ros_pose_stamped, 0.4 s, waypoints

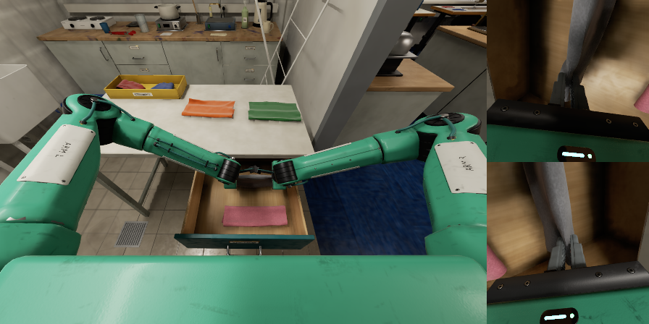R 533 -141 762, 48 0 -88, 88 0 48, 9. L 538 50 758, 46 0 -89, -89 0 -46, 9. Base. Head 0 52. Camera 131 -1 1387, 62 0 -79, 0 -100 0
right_pose: {position: {x: 0.5332, y: -0.1408, z: 0.7625}, orientation: {x: 0.686, y: 0.684, z: 0.174, w: 0.176}}
right_gripper: {position: 0.0090}
left_pose: {position: {x: 0.5375, y: 0.0503, z: 0.7584}, orientation: {x: -0.686, y: 0.687, z: -0.168, w: 0.170}}
left_gripper: {position: 0.0091}
base: {forward: 0.0000, left: 0.0000, turn_left: 0.000}
head: {pan: -0.001, tilt: 0.901}

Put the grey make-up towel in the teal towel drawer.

right_pose: {position: {x: 0.5166, y: -0.1410, z: 0.7397}, orientation: {x: 0.686, y: 0.684, z: 0.174, w: 0.178}}
right_gripper: {position: 0.0048}
left_pose: {position: {x: 0.5208, y: 0.0511, z: 0.7356}, orientation: {x: -0.686, y: 0.687, z: -0.168, w: 0.172}}
left_gripper: {position: 0.0059}
head: {pan: 0.000, tilt: 0.901}
